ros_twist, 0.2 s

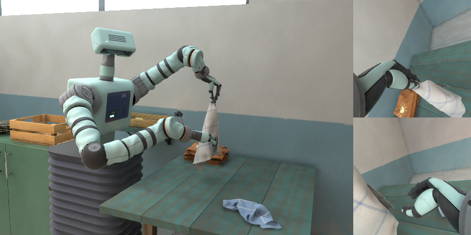R 538 -15 1014, 7 87 -48, 100 -7 1, 31, tips 13 17 104, 18 61 106, 3 62 105. L 515 105 1171, 0 -1 -100, -68 -73 0, 0, tips 13 -36 106, 20 -41 105, 4 -41 107. Base. Camera 926 -1256 1324, -39 91 -16, 92 40 3

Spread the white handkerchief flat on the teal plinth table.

right_twist: {linear: {x: 0.000, y: 0.000, z: 0.000}, angular: {x: 0.00, y: 0.00, z: 0.00}}
right_gripper: {position: 0.032}
right_thumb: {thumb_x: 0.000, thumb_y: 0.000, thumb_z: 0.000}
right_index: {index_x: 0.000, index_y: 0.000, index_z: 0.000}
right_middle: {middle_x: 0.000, middle_y: 0.000, middle_z: 0.000}
left_twist: {linear: {x: 0.000, y: 0.000, z: 0.000}, angular: {x: 0.00, y: 0.00, z: 0.00}}
left_gripper: {position: 0.001}
left_thumb: {thumb_x: 0.000, thumb_y: 0.000, thumb_z: 0.000}
left_index: {index_x: 0.000, index_y: 0.000, index_z: 0.000}
left_middle: {middle_x: 0.000, middle_y: 0.000, middle_z: 0.000}
cmd_vel: {linear: {x: 0.000, y: 0.000}, angular: {z: 0.00}}
